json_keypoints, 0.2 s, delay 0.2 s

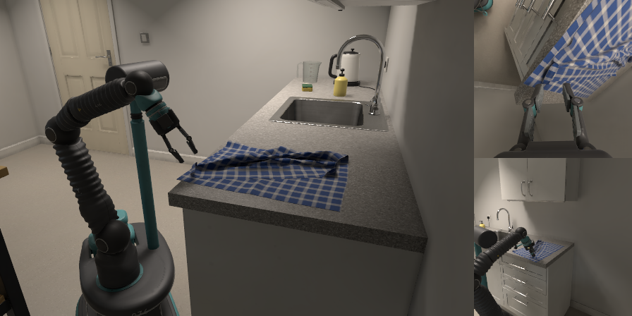R 303 231 976, 38 41 -83, 2 89 45, 35. Camera 1159 -19 1333, -83 40 -39, 44 90 -1
{"arm": {"points": [257.9, 181.7, 1075.7, 302.4, 206.7, 963.7, 303.8, 255.8, 988.7]}}

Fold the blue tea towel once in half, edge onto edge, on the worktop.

{"arm": {"points": [259.7, 184.9, 1083.1, 306.0, 209.5, 971.7, 304.1, 259.1, 995.5]}}
